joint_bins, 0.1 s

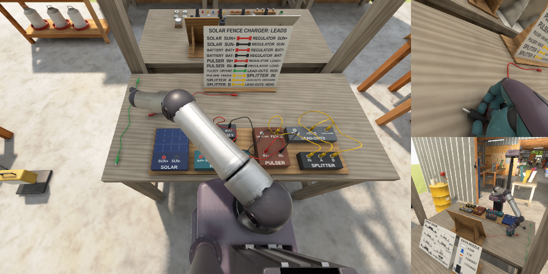R joints -41 81 10 42 126 -66 -67, 607 390 846, 0 0 -100, 74 -68 0, 5, tips 17 29 106, 19 54 108, 6 43 74, -10 40 66, -21 39 60. Torso joints 776. Base. Head 0 62. Camera 7 156 1642, 47 0 -88, 0 -100 0

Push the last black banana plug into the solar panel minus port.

128 128 128 128 128 128 128 0 130 136 124 130 121 123 128 128 126 128 127 127 128 128 126 128 128 128 128 128 128
